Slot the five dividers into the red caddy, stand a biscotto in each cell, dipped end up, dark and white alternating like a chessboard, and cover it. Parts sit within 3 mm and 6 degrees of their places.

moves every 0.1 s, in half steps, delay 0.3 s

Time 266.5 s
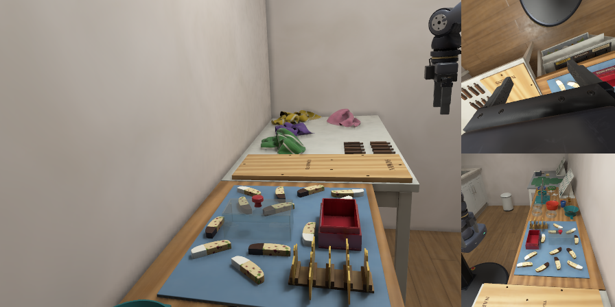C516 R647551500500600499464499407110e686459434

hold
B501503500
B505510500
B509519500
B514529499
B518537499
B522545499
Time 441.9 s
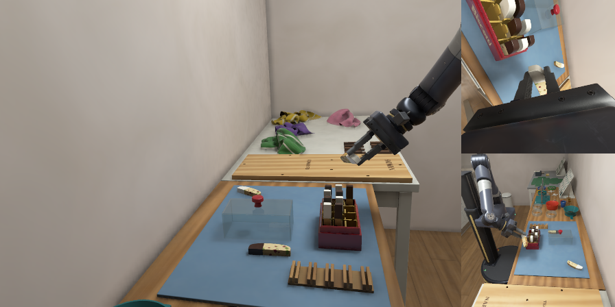C516 R577572476419559508446422532026e626474414

R477468446434542535500
R478482450432540534500
R482496455434536533500
R488508464441530528500
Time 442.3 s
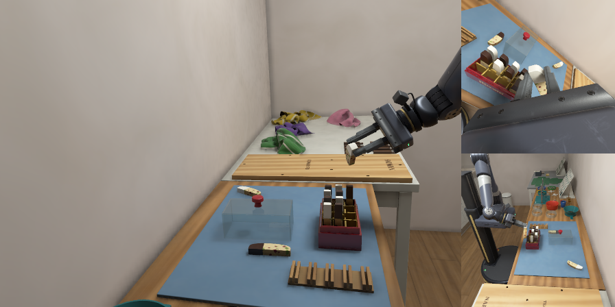C516 R572563465410541516487440579026e626469406

R492516475450524522500
R495516485465516516500
R498514492477510509500
R500508498489504505500
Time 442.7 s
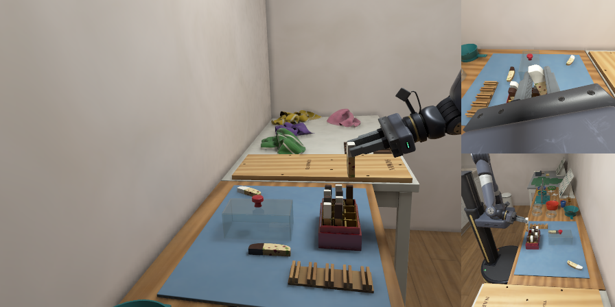C516 R569562456408530524520484597026e625469406

hold
hold
hold
R502500500
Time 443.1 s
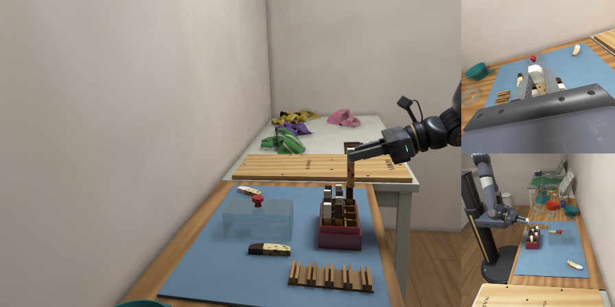C516 R568565455407527525526500596026e625470409

R502504500
R502516500502500498500
R502530500
R500542500
R500548500
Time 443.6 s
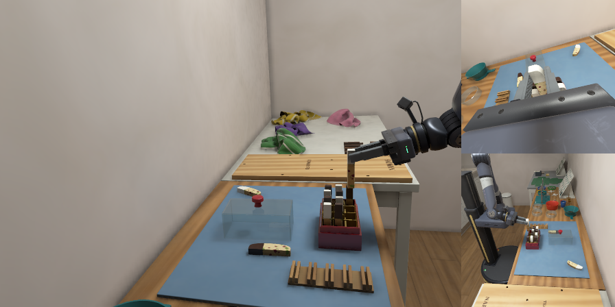C516 R569566455407528525526499596026e625471410

R500550498
R500550498
R500554500
R500556500
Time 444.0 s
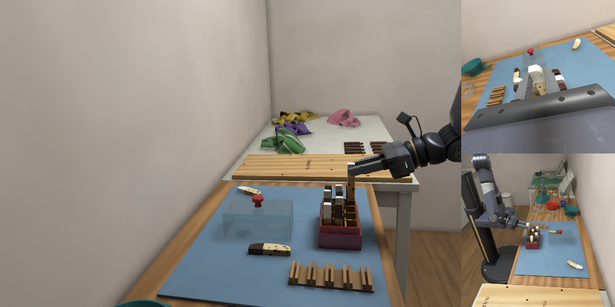C516 R569576455408528525526499596026e624478420

R502550500
R500538498
R500526498
R500514500
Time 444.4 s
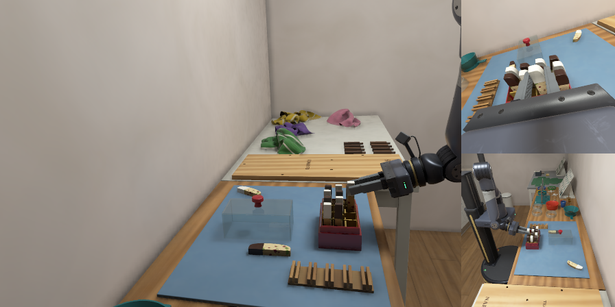C516 R569588455407528525526499596026e624488431

hold
hold
hold
R500500498500500500504
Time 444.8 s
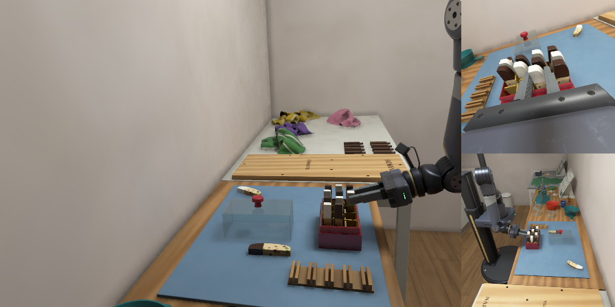C516 R569592455408528526526499596026e623491434

hold
hold
hold
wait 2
R506494499
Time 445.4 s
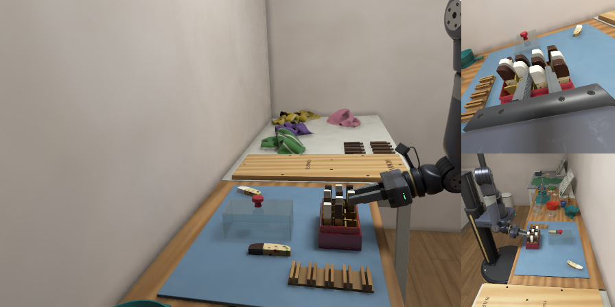C516 R569592455408528526526499596030e623491434

R510488498
R515478495
R517464494
R515444495
R509428494
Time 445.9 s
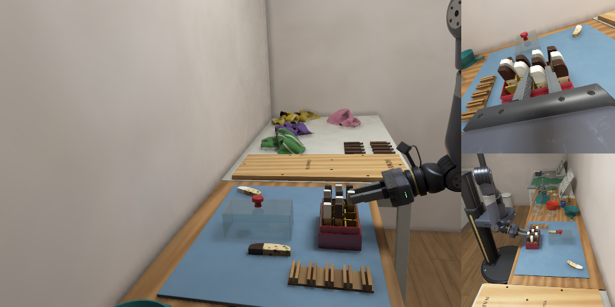C516 R570590455408528525526499596030e625489432

R494414493
R480406492500500498505
R460410488499498494500
R445420484495496489509
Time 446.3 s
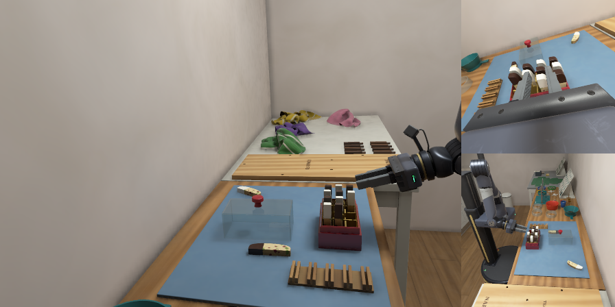C516 R573577454408528526527499596030e627476418

R432438479491496477500
R422456474487496470503
R414474472487498462500
R410490475488500458500
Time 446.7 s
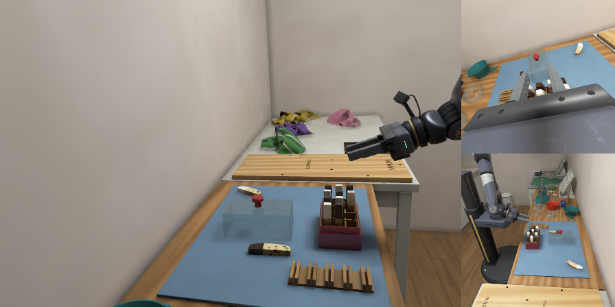C516 R563559451409536523524500597039e622464393

R409504478488500458500
R407518480489502459500
R410534481491502459500
R414546481491500459500
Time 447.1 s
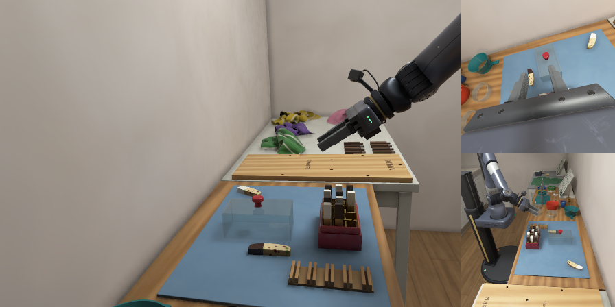C516 R544555445424562517523502597042e617461381

R420562483491500459500
R431574483490502457500
R443584484490502455500
R454590488490502457500
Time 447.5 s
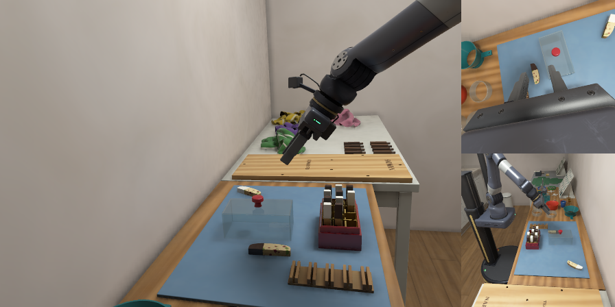C516 R524563441447584511523501597042e602465387

R465596489491502459500
R475596491492500463500
R486586493493500471500
R493572495495500479500
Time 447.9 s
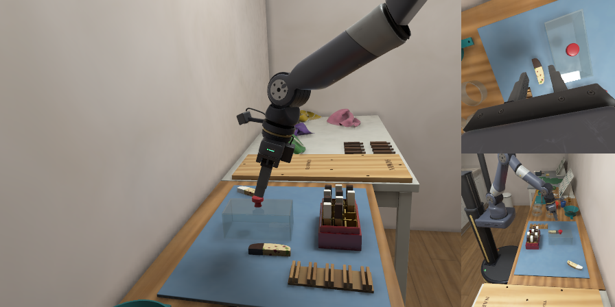C516 R511582437478597505524501597042e579479396

R497552495497500488500
R500532498499500494500
R502512500
hold
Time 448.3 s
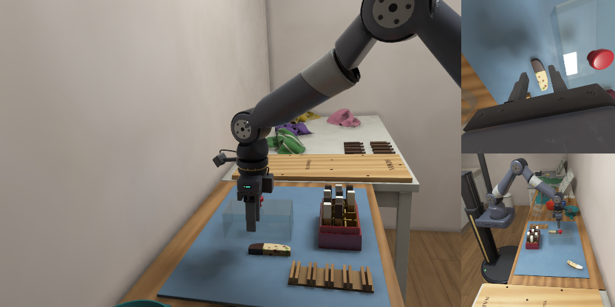C516 R508599436497600501525500597042e568490400

hold
hold
hold
hold
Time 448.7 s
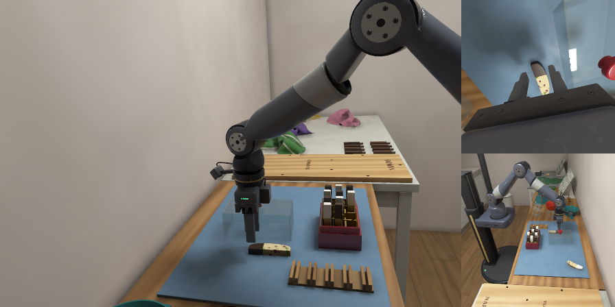C516 R508603436500600500525500597042e566493401

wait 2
R506504499
R510510498
R510520498
R510526498
R508530498
R506528499
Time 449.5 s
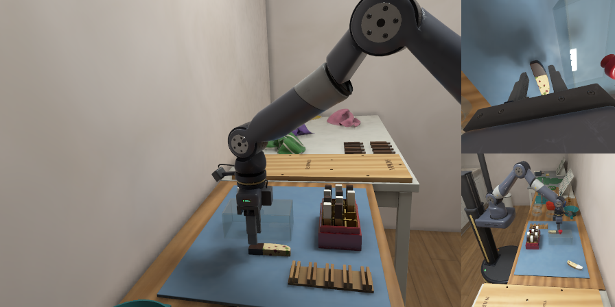C516 R509606436500600500525500597042e566494401

R502522500
R502514500
R502508500
hold
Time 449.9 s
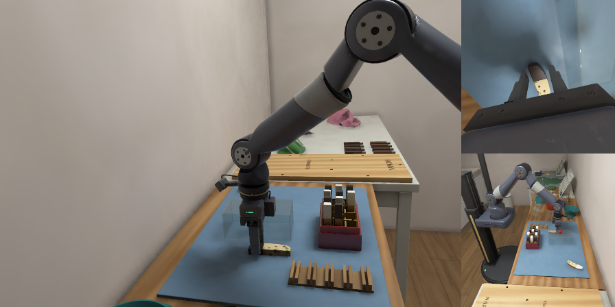C516 R510612435500600500525500597042e564497403

hold
R500496500500500502483
hold
R502498500
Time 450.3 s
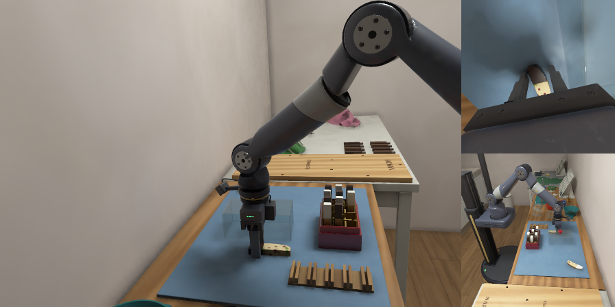C516 R510613435500600500525500597042e564497403

hold
hold
hold
R502494500500498500500
R502486500498498500500
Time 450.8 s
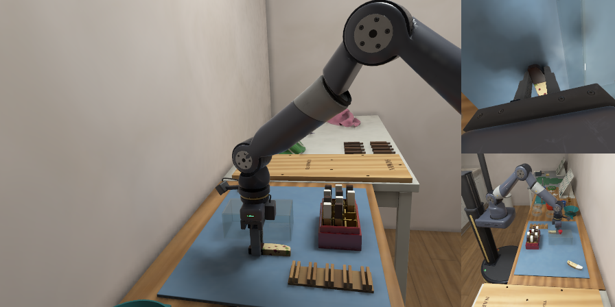C516 R510613435499600500525500597026e564497403

R503470497493494506500
R507452496486490511500
R513434495477482517500
R519420494471476525500
R525410494468474538500
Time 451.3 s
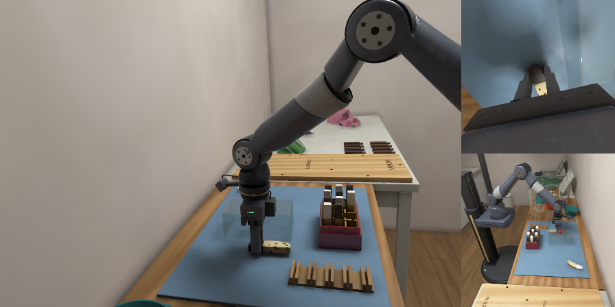C516 R510610435498600498522503597026e565495403

R536406494467474546500
R547410498471476554500
R553416500474480559500
R564422502480488564500
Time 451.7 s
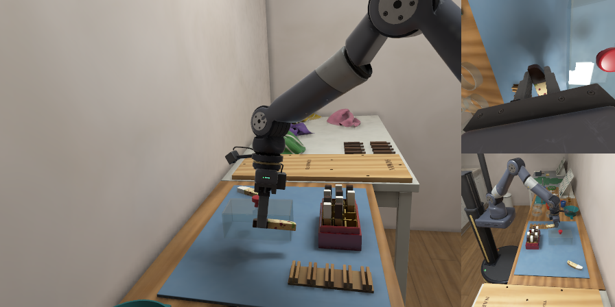C516 R515591434476593473500528596026e581483406

R569430505486498567500
R574438510493508569500
R577446515499518570500
R580456519507530566500
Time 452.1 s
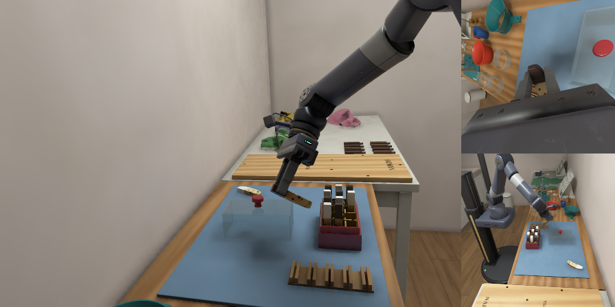C516 R527573434443569455474537589026e599476409

R585466524513542565500
R586480528519552555500
R580494529520556543500
R574508526521556530500
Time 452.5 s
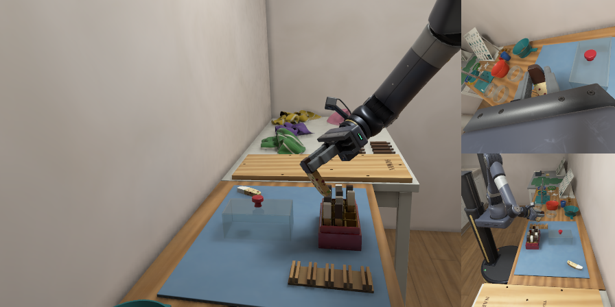C516 R544562438410530470475521595026e614474412

R560518521518550518500
R538520514512534510500
R522518507507520505500
R509510504502508502500
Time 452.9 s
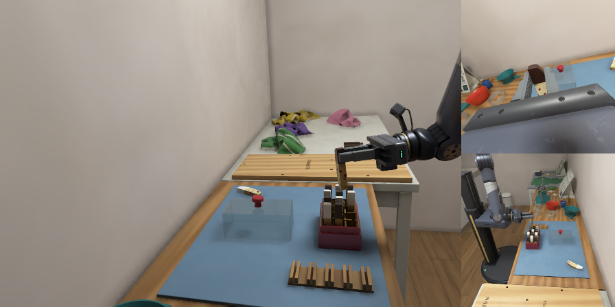C516 R561562444401504513513504599026e622478419

hold
R500500498500500498500
hold
R500498498500500500500
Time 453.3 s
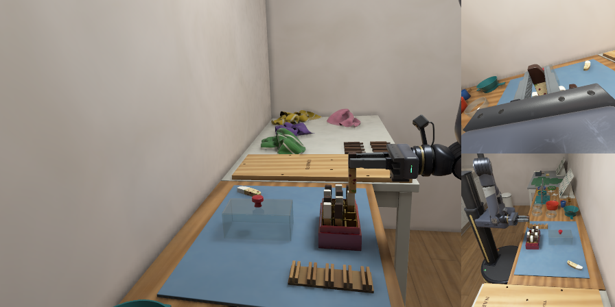C516 R566565446404500527527500596026e623481423

hold
R498502498
R498506498500500502500
R498516498
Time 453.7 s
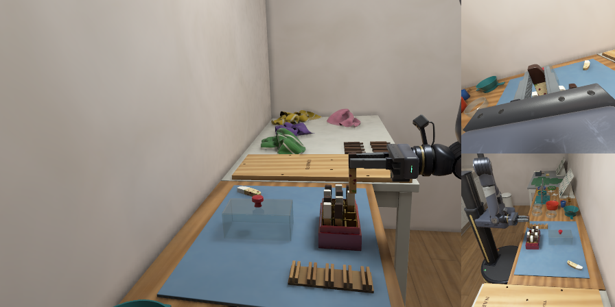C516 R566565446404500527527500596026e623480423

R498528500
R500540500
R500548500
R500552500
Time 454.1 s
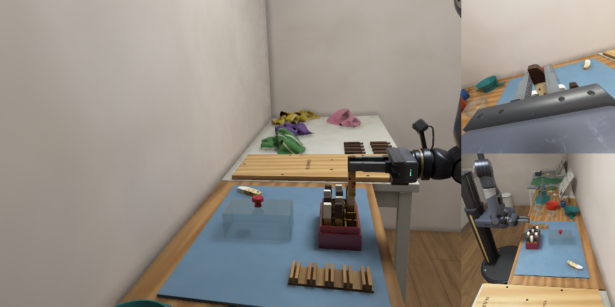C516 R565568446404500527527500596026e622484427

R500554498500498500500
R500556498
R500556500500500500500
R500548498
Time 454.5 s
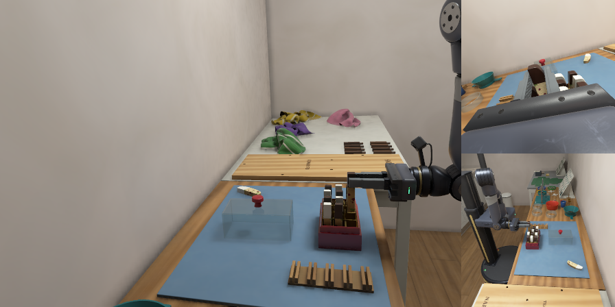C516 R565579446403500526526500597026e622495437

R502538498
R502526500
R500514500
R500506498
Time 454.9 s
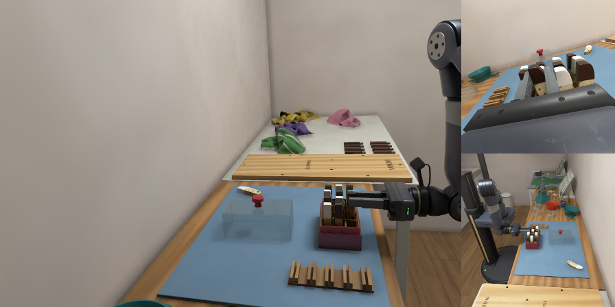C516 R565590446403499526526500597026e621507444

hold
hold
hold
hold
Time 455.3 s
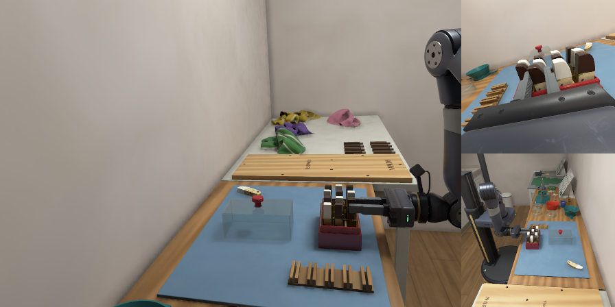C516 R565592446403499526526500597026e621510446

hold
R498500498
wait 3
R500498500500500500504
hold
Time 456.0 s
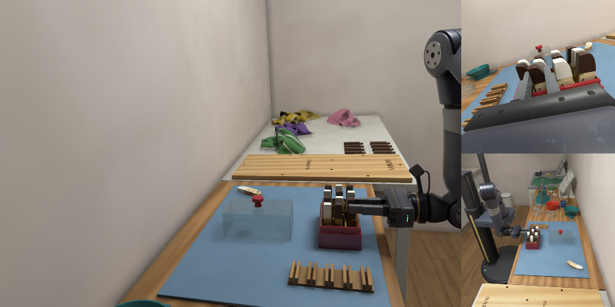C516 R565592446403500526526500597026e621510446

hold
hold
hold
hold
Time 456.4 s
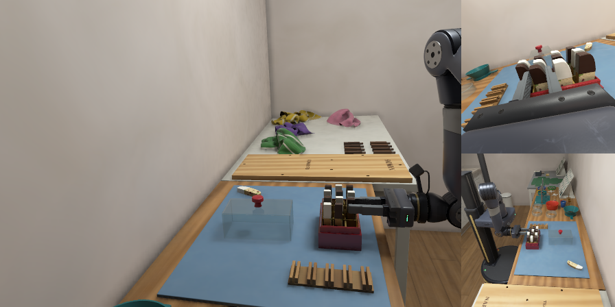C516 R565592446403500526526500597030e621509446

R505496497
R509490496
R514480497504498499500
R516470496507496496500
R511458502516490490500
R500452508525484484500
